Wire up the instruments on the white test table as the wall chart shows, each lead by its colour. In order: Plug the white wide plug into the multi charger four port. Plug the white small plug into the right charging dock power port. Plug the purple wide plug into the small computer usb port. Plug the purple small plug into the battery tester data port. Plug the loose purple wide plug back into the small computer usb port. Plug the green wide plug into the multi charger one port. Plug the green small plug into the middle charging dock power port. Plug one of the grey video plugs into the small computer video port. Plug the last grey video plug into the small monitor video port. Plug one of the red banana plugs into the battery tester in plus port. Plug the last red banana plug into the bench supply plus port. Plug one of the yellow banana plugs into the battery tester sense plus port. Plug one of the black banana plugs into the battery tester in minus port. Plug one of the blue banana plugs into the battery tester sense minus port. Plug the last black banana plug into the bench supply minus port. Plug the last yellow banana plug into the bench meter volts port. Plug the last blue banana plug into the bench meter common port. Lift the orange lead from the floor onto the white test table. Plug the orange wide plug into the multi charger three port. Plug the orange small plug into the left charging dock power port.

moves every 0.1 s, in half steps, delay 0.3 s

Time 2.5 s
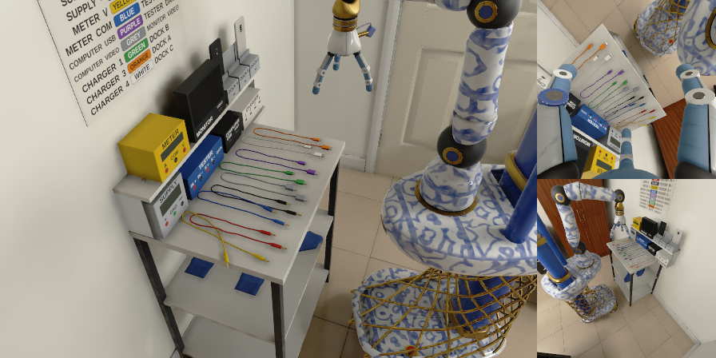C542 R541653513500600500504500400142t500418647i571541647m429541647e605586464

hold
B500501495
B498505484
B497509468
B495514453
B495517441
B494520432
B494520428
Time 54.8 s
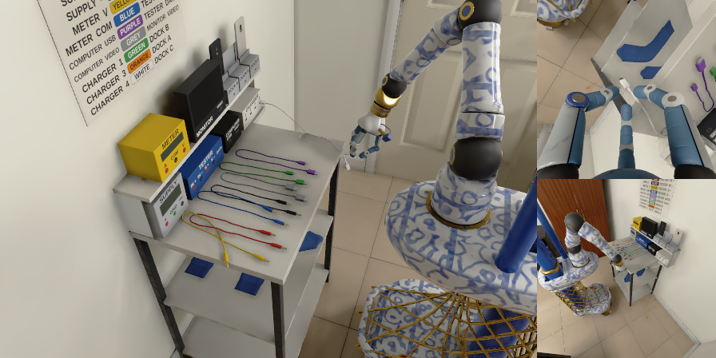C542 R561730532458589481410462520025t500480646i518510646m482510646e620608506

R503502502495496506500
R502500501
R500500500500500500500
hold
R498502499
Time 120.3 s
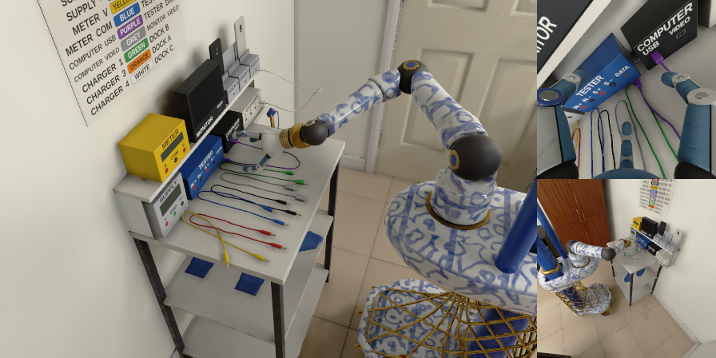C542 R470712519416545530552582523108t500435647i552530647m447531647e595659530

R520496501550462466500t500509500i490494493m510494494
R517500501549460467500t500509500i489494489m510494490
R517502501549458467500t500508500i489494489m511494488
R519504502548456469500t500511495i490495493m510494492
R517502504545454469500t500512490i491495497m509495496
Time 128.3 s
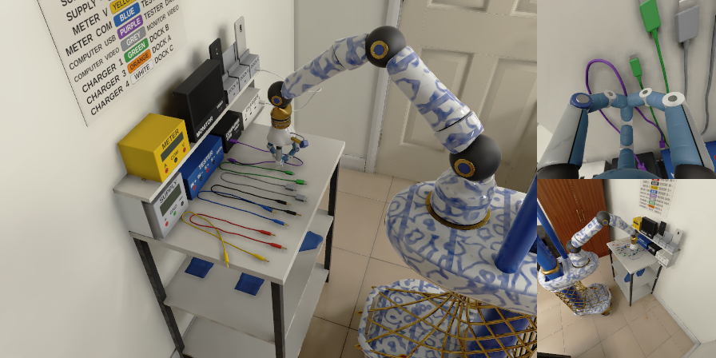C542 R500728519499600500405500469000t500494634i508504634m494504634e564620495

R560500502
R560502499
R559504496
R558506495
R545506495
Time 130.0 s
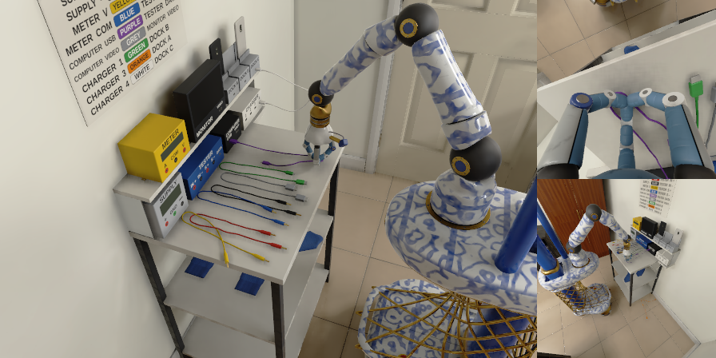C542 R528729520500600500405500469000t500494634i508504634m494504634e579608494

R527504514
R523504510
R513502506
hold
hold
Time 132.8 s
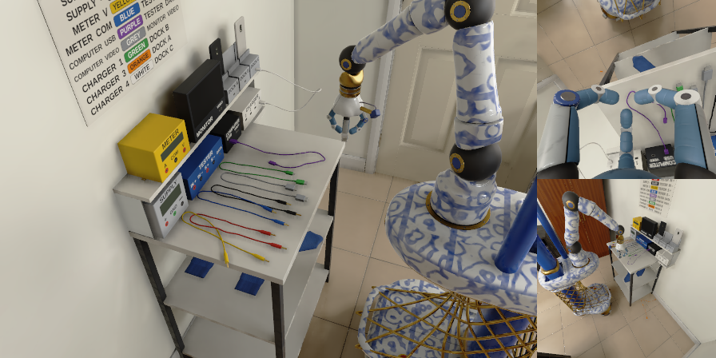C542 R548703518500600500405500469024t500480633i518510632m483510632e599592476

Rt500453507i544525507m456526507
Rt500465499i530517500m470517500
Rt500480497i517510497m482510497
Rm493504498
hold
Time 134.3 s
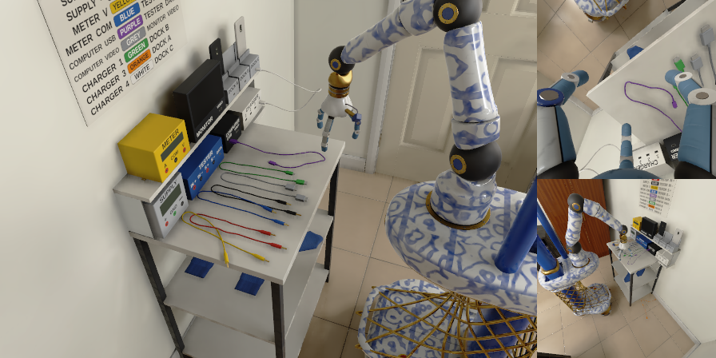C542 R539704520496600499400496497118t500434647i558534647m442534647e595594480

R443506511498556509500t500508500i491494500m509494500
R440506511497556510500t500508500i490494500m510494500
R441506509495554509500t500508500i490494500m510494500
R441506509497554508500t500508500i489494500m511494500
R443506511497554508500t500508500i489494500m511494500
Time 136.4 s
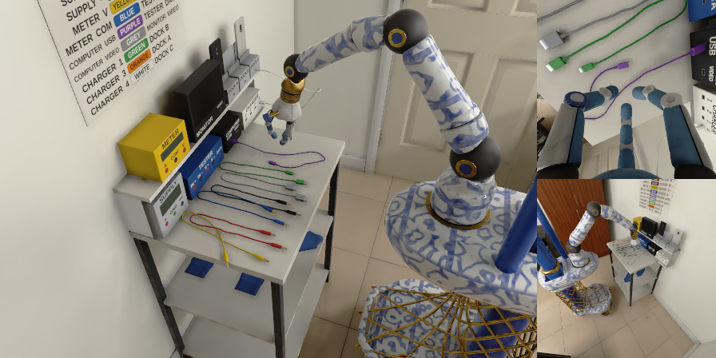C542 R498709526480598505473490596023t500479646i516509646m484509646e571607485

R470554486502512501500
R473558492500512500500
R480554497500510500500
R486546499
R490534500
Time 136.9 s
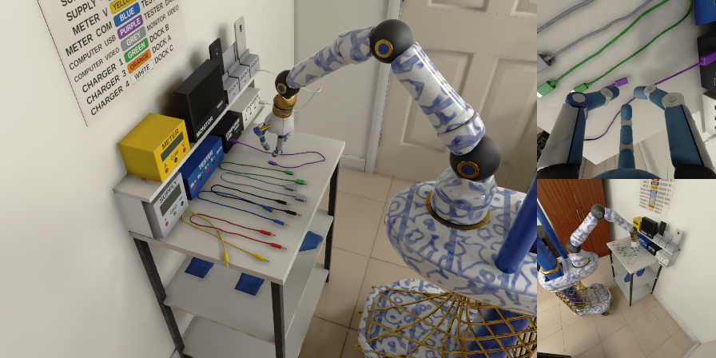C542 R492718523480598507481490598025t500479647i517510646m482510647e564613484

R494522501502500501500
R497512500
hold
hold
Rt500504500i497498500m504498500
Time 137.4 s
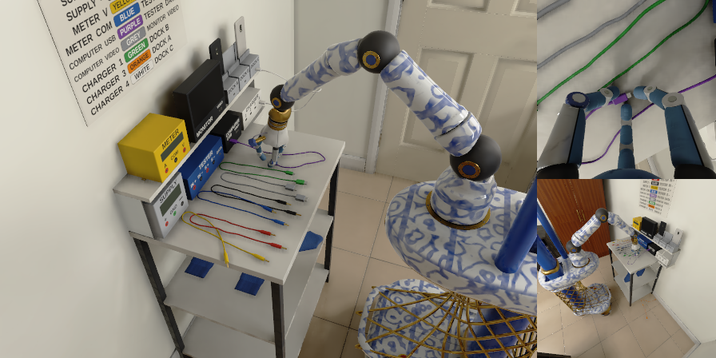C542 R489729523481598507485490598024t500480646i517510646m482510647e558619485

R500502500
Ri497498500m504497500
R500500500t500504500i497498500m504497500
Ri497498500m504497500
Rt500504500i497498500m502499500
Rt500498500i496498500m500500499
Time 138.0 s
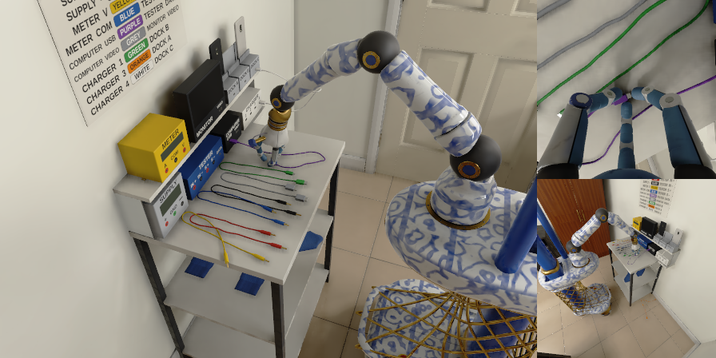C542 R489729523481598508485489598016t500484646i514509646m486508647e557619485

Ri496498500
Ri496498500
Ri496497500m500499500
Ri496497500m499500500
Ri496497500
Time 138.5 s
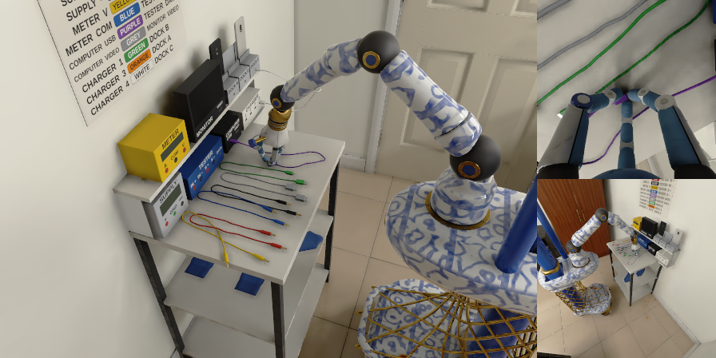C542 R489729523481598508485489598011t500485646i509506646m487508646e557619485

R500502500t500502500i497498498m503498499
Rt500503499i497498497m504497498
Rm505497498
hold
Rt500503499
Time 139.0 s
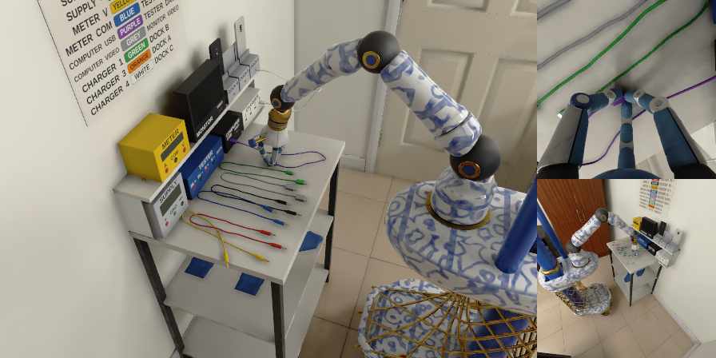C542 R489729523480598508485489598007t500485646i505503646m488507646e557619485

Ri498499500
Ri499500500m503497498
Rt500503499m504496498
Rt500504498i498499499
Rm505495497
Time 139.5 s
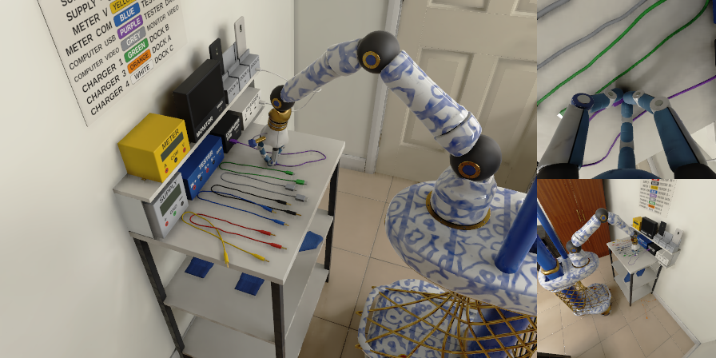C542 R489729523480598508485489598004t500486646i503501645m489507646e557619485

hold
R500496500
R500488500
R503472500t500502499m504498498
R508454499t500500501i499500500m501500500
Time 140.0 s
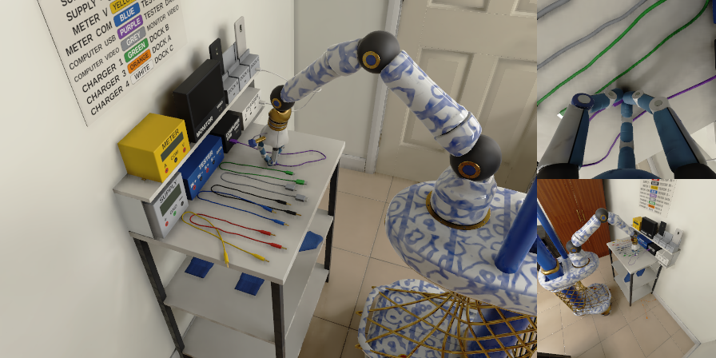C542 R489729523480598508485489598003t500486645i503501644m490507645e557619485

R514446498500488500500t500499502i501502502m499501502
R518452497500468497500t500502501i500501502m501499502
R512472497500470497500t500504501m503499501
Rt500505500m505498500
R500500500498498499500t500506500m506497500
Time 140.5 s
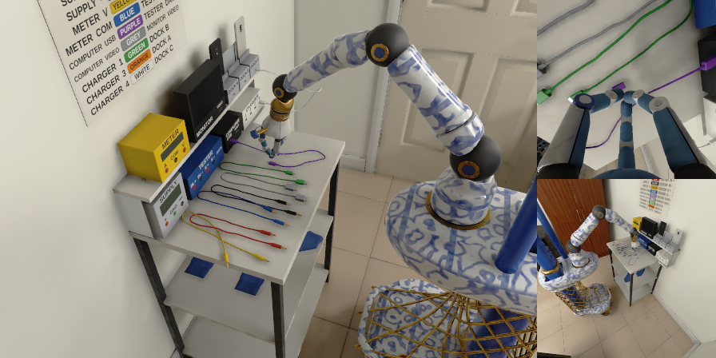C542 R491720522480598507479489597004t500487646i504502646m490506646e561614484

Rt500506499m506497499
R500500500t500505497i494497496m506496496
R500500500498502499500t500504497i494496496
R494502501498508493500t500499498i500499498m501500497
R492502501497512490500t500492500i508504500m494504499
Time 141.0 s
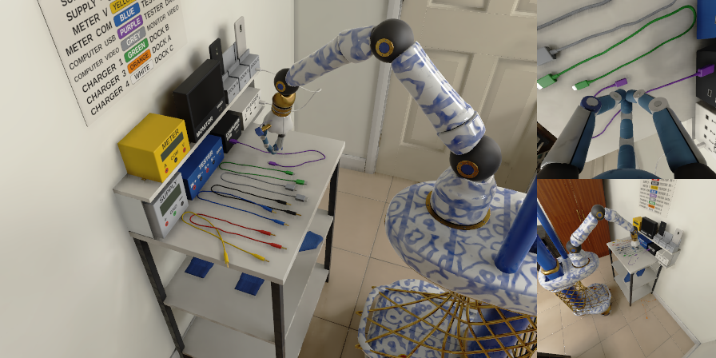C542 R492717522481598504469490595000t500492648i505503648m492505649e564613485

R490504500497514488500t500489500i513507500m490506500
R492504501496516486500
R490504503496516486500t500495500
R489504501496514486500
R490504503497514488500
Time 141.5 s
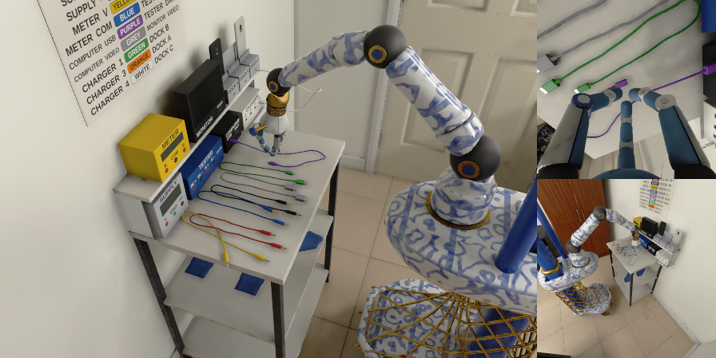C542 R491718522488599503477494597016t500483647i513507646m486508647e560616484

R492504501496514489500
hold
hold
hold
R500500500
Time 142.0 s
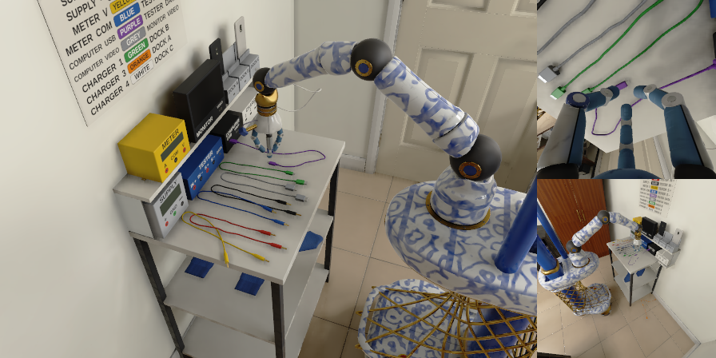C542 R488719522500600500489500599025t500480647i518510647m482510647e554624485

hold
R500508500
R500518500
R500530500
R500538500500502500500
R500536500
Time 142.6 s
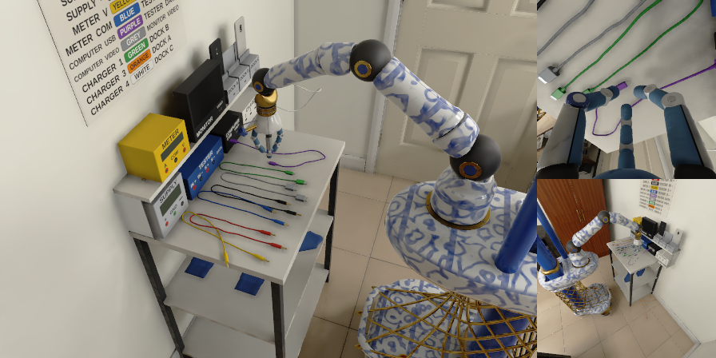C542 R488720522500600500490500599025t500480647i518510647m482510647e553624485

R501530498
R501520498
R500512500
R500506500
hold
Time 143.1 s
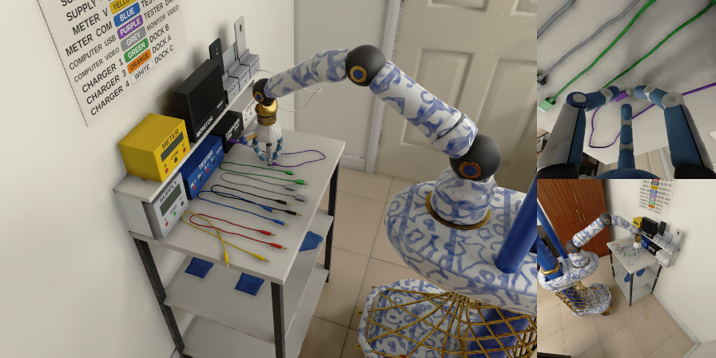C542 R488728522500600500491500600025t500480647i518510647m482510647e551628486

Rm500501500
hold
Rt500501500i499500500m502500500
Rt500505500i495498500m505498500
R500502500
Rt500505500i495497500m505497500
R500500500t500505500i495497500m505497500
Rt500505500i495497500m505497500
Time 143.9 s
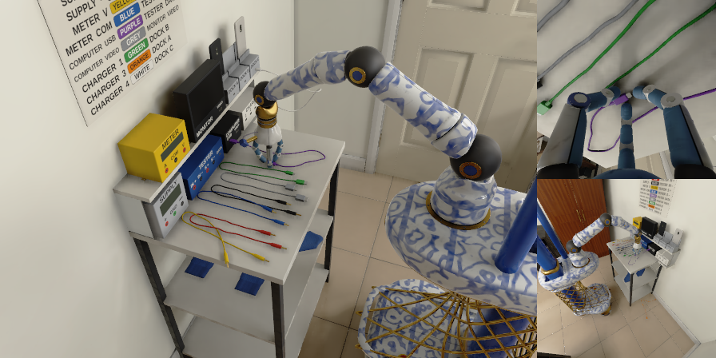C542 R488730522500600500491500600020t500483647i516509647m484509647e551629486

R500502500t500499500i495497500m500500499
Rt500499499i495497499m500500499
R500502500t500505498i496498498m506496497
Rt500509497i494496496m510494496
Rm509494496
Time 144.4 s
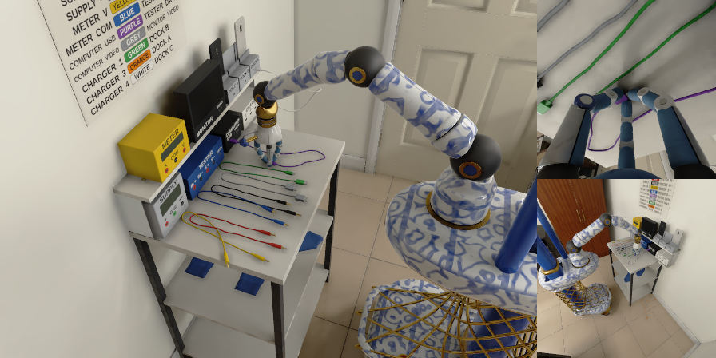C542 R488729522500600500491500600011t500486647i510506647m487508647e551629486

Ri497498498m508493496
Rm507493496
R500500500
hold
hold
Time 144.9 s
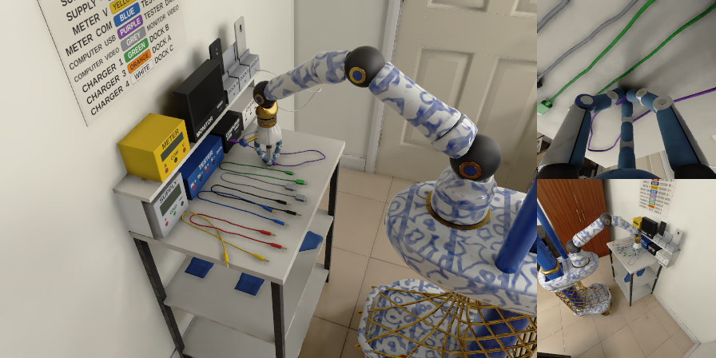C542 R488729522500600500491500600007t500487647i507505646m489508647e551629486

R500492500
R503480500
R507460498
R512448497500496500500i495497497m506496497
R517448495500476500500
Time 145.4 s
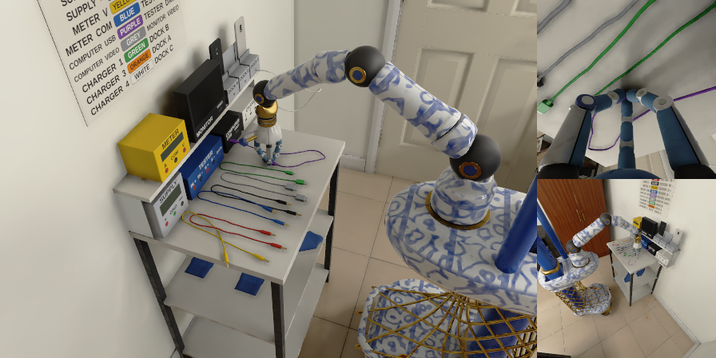C542 R488729522500600500490500600005t500489646i508505646m490507647e551629486

R521456496500454497500
R525462494500444497500
R529466492500442500500
R535470492500442500500
R537474489498442499500
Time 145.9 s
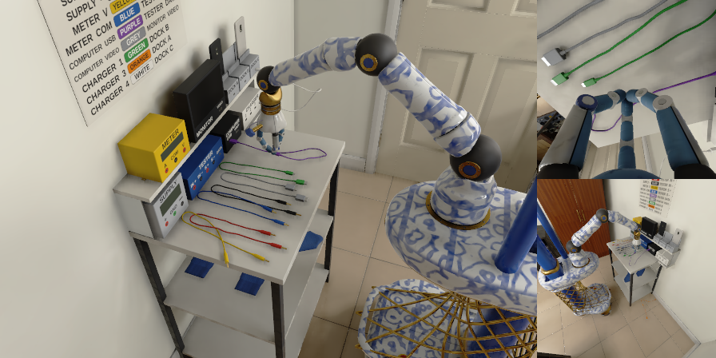C542 R492717522500600500474500597003t500490646i507504646m492506646e556621485

R539478490500442497500
R542482490500444497500
R542486490498444499500
R543488488498442499500
R544492489500442500500
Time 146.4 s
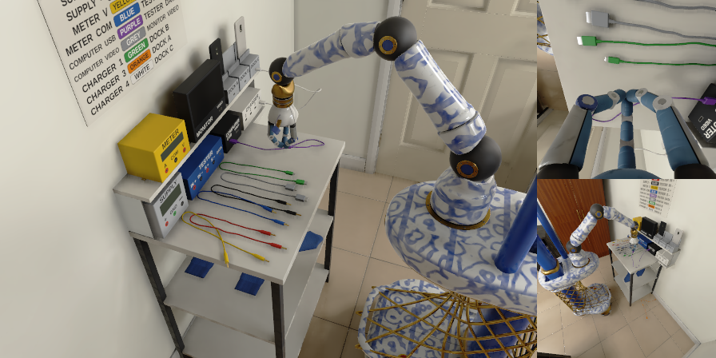C542 R502710519500600501425499566003t500490646i508504646m492506646e565611484

R543494488500444500500
R544496489498442499500
R544496489500442497500
R546500488500442497500
R543502488498442499500
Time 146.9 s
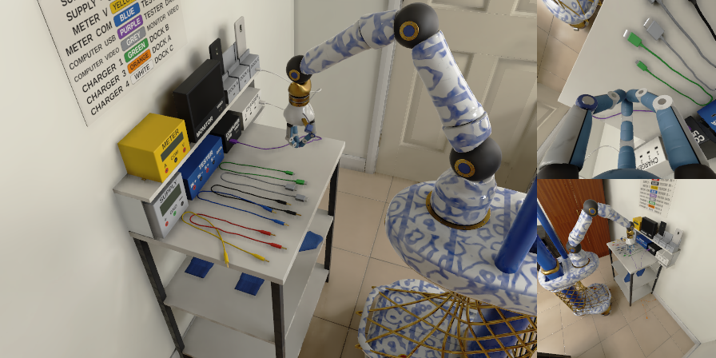C542 R513707516499600501402499520003t500490646i508504646m492506646e576604484

R544504489498444499500
R544504489500444500500
R543506488500442500500
R543508488500442497500
R543510488500442497500
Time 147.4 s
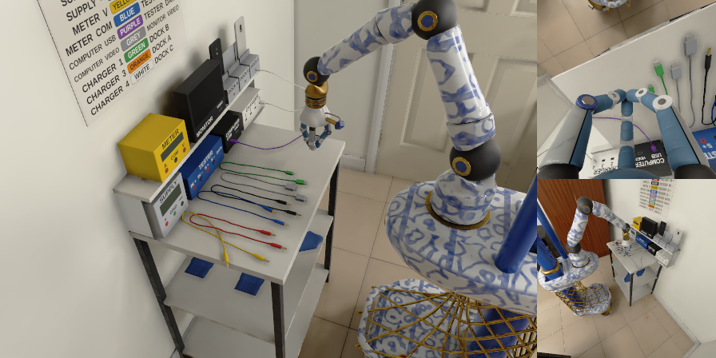C542 R525708513499600500405499468003t500490646i507504646m492506646e585599483

R543512488500442500500
R542514490500442500500
R542516490498444499500
R539520490498444499500
R539522490500442500500
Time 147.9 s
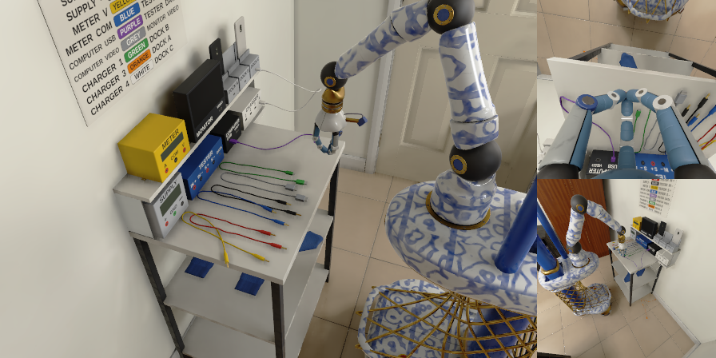C542 R536710511499600500435500424003t500490646i507504646m492506646e592596482

R536524490500442500500e523500513
R534526489500442500500
R533530491500444500500
R532536489500448500500
R532544489498464499500
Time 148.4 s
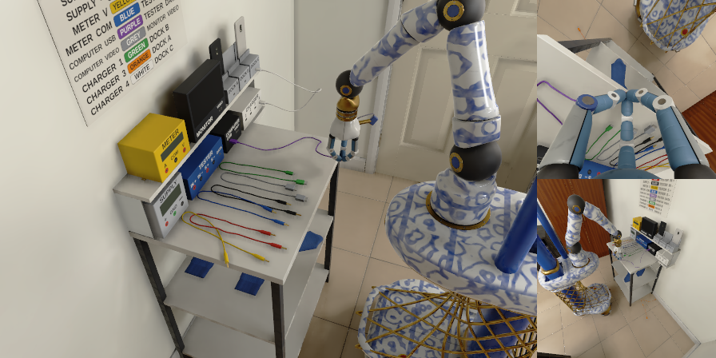C542 R546716508499600500482500402003t500490646i507504646m492506646e598595484

R529548490500484500500
R519540492500496500500
R511524496
R507512498
hold
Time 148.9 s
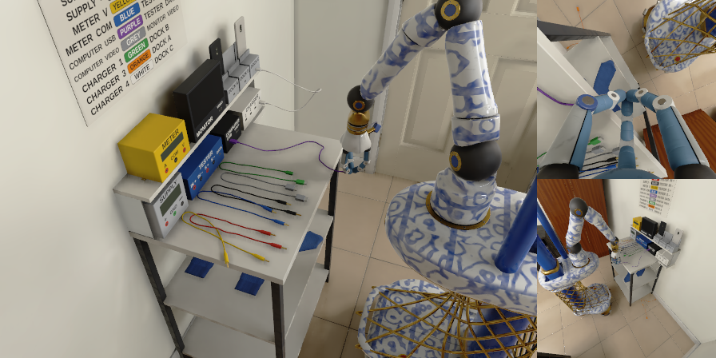C542 R554727506499600499514499401003t500490646i507504646m492506646e599598489

hold
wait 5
R499498502t500502498i497499497m504497497
R499496502t500497500i502502500m499500499
R500494500t500492501i508505501m493503500
R500492500t500490501i510506501m490504501
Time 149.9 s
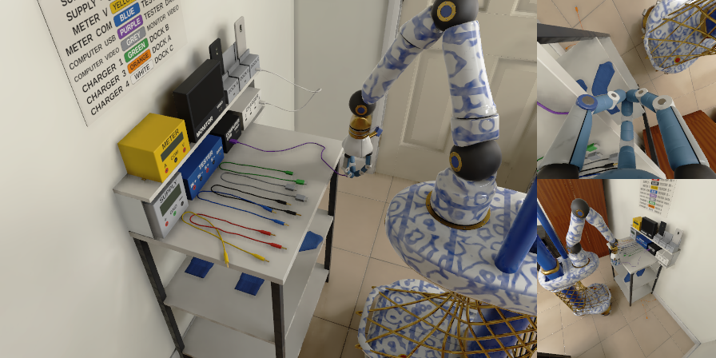C542 R555730505500600499514499401003t500490646i507504646m492506646e598599491

R500486500i508505501
R500478500
R500470500
R502466501
R502466501
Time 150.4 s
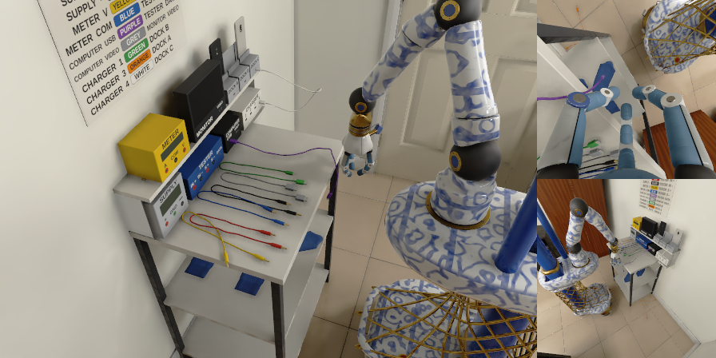C542 R555728506500600499514499401021t500481646i516509646m484509646e599598489

R500468500500500500500
R500480500
hold
hold
hold
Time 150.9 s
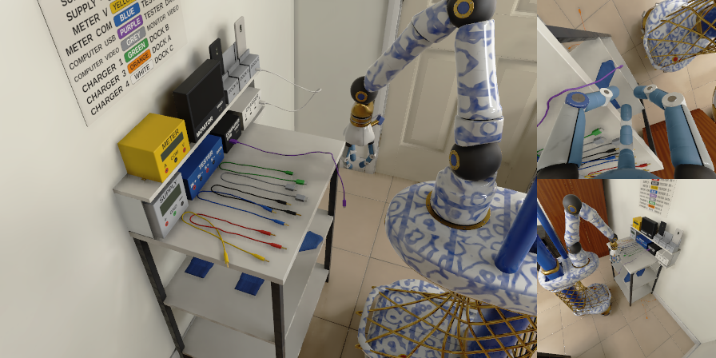C542 R555719506499600500514500401025t500480646i517510646m482510647e603594483

hold
hold
hold
hold
hold
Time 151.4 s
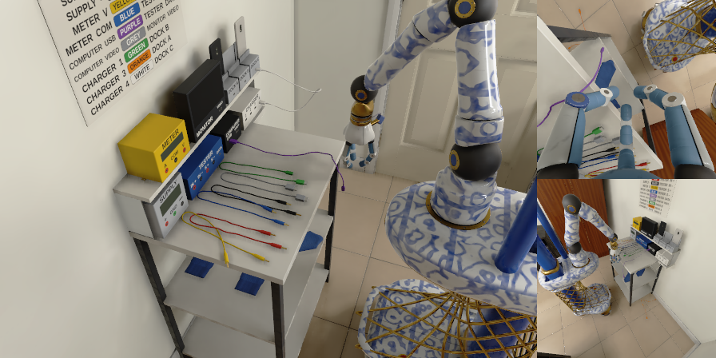C542 R555718506500600499514500401025t500480646i517510646m482510647e604594483

hold
hold
hold
hold
hold
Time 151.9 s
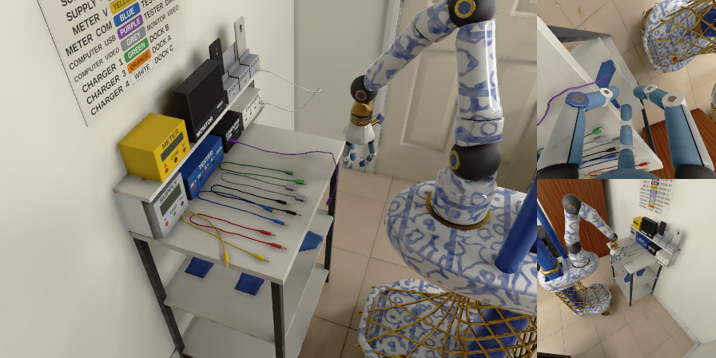C542 R555718506500600499514499401025t500480646i517510646m482510647e604594483

hold
hold
hold
hold
hold
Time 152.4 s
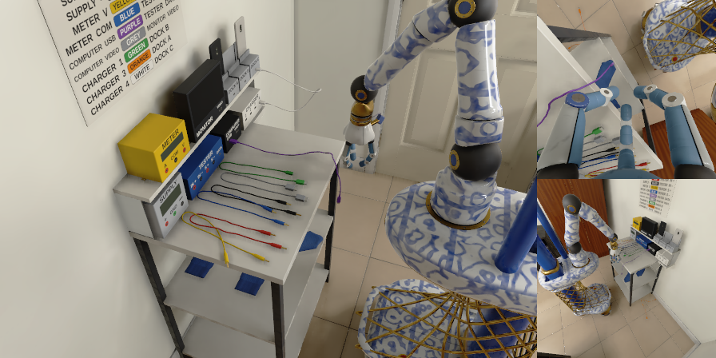C542 R555718506500600499514500401025t500480646i517510646m482510647e604594483

hold
hold
hold
hold
hold
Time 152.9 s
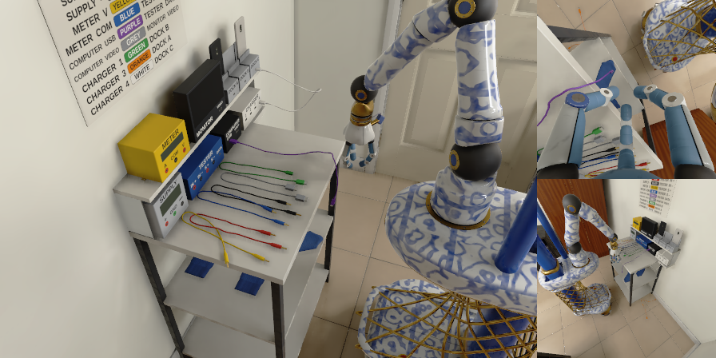C542 R555718506500600499514500401025t500480646i517510646m482510647e604594483

hold
hold
hold
hold
hold
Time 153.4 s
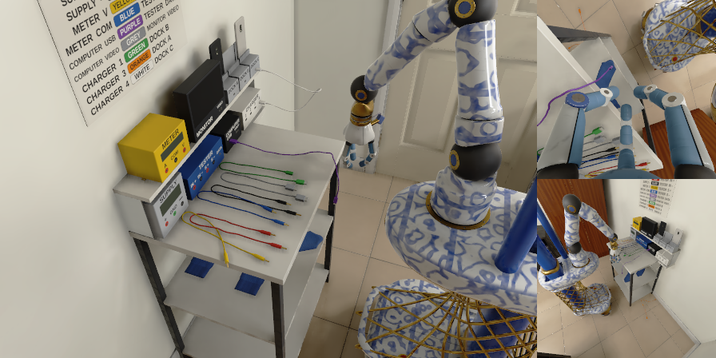C542 R555718506500600499514500401025t500480646i517510646m482510647e604594483

hold
hold
hold
hold
hold
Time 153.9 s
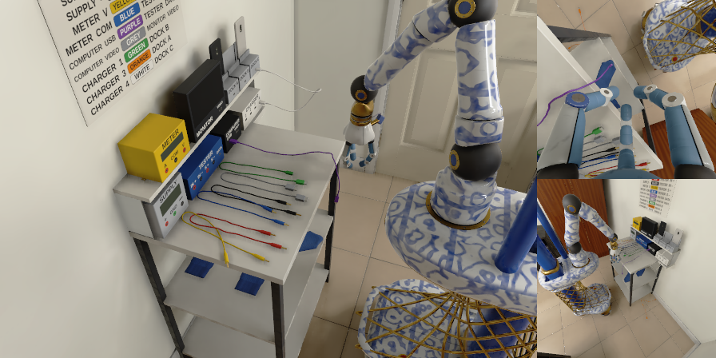C542 R555718506500600499514499401025t500480646i517510646m482510647e604594483

hold
hold
hold
hold
R500494500
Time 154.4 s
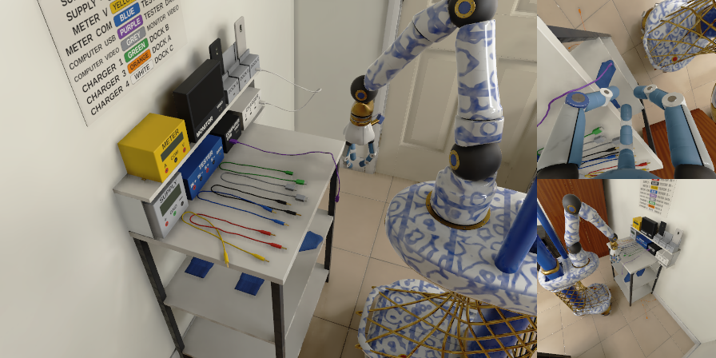C542 R555718506500600499514500401025t500480646i517510646m482510647e604594483

R500488500
R500478500
R499472502
R500470500
R500474500
R500482500
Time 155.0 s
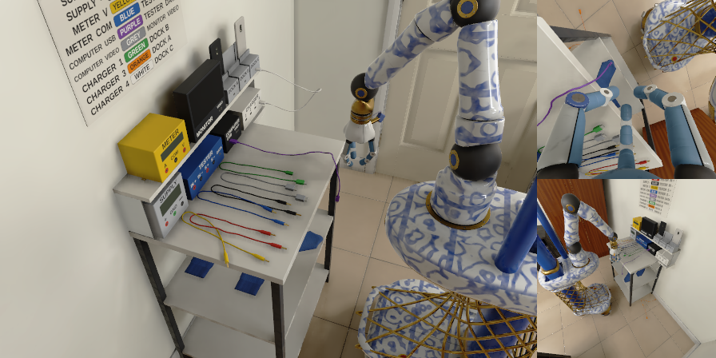C542 R555717505500600499514500401025t500480646i517510646m482510647e604593481

R499488502
R502494501
hold
hold
hold
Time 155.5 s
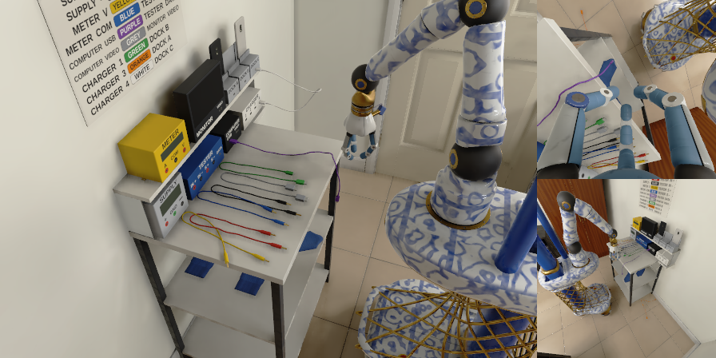C542 R555710506499600500514500401025t500480646i517510646m482510647e606591476

R500504500500508500500
R503508500497520500500
R507516498493538502500
R511524496492552504500
R514528496490564503500
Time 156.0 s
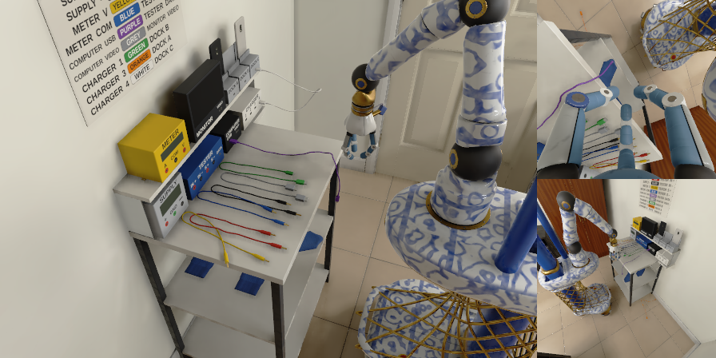C542 R555710506499600499510499401025t500480646i517510646m482510647e606591476

R514530496489570501500
R512530494489572501500
R512530494489572501500
R512530497490572500500
R512530497488572498500
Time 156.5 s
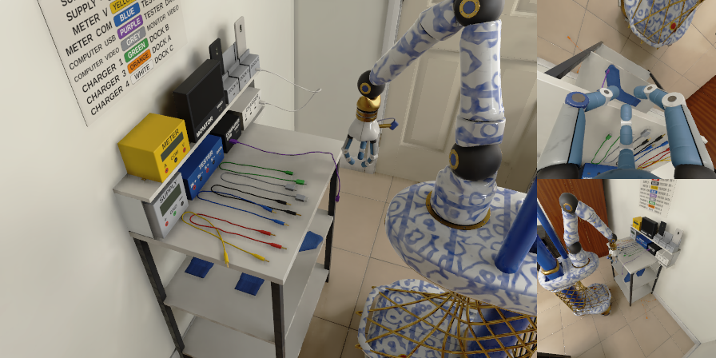C542 R558717504495600492458491410025t500480646i517510646m482510647e605592480

R511532496488572496500
R511532496488572496500
R510532497491572495500
R508534496491572495500
R505536497491570495500
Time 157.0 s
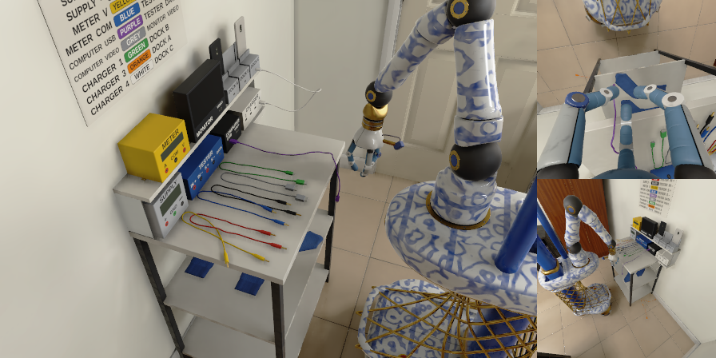C542 R561726503490599487412485456025t500480646i517510646m482510647e604595485

R502538501491570495500
R496542502492572494500
R492546501495572493500
R485548503501572493500
R481552505505572494500
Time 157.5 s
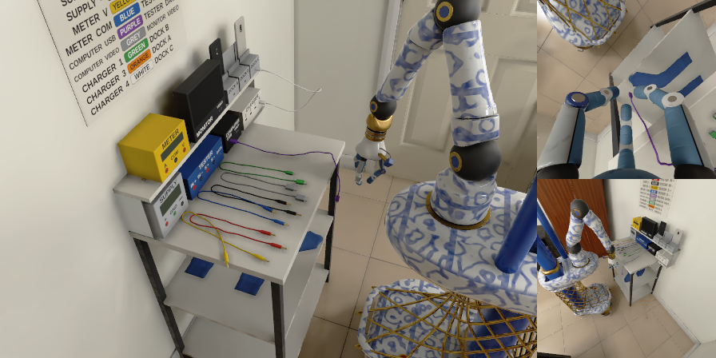C542 R562735503485598486403488521025t500480646i517510646m482510647e599599491

R473554504512570497500
R469552506520566498500
R471542505526560500500
R473532502530550501500
R477520500534542502500
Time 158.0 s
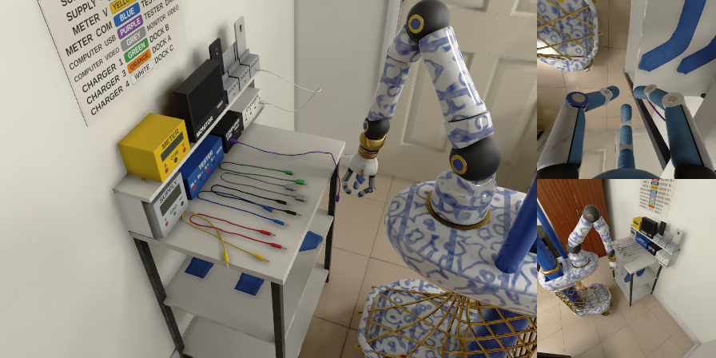C542 R557749504484599500435490575025t500479646i517510646m482510647e587607498

R480512499537534504500
R484504498539528506500
R488498498539522508500
R490494497537516509500
R492494497529510508500
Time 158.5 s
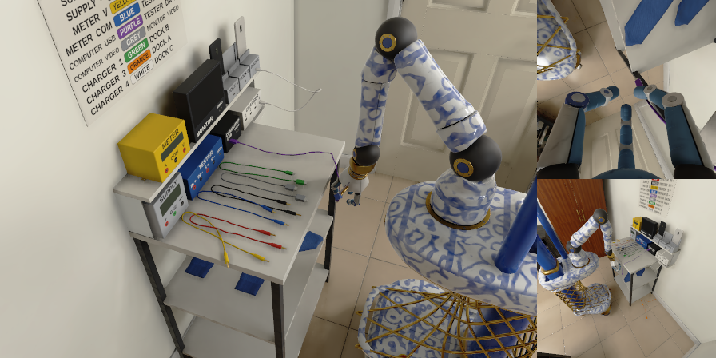C542 R551756506489594532471466589025t500479646i517510646m482510647e569616495

R492496497521504506500
R494498498513502503500
hold
hold
hold
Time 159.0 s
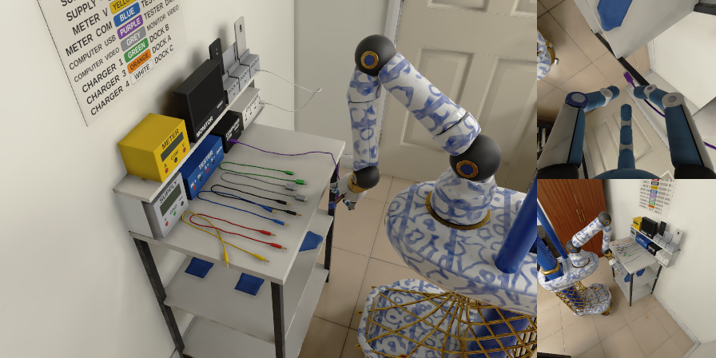C542 R549755506488582556484443581025t500479646i517510646m482510647e557624491

R496512505
R491524511502502501500
R488532516503508505500
R488534518505516509500
R489534520508526512500
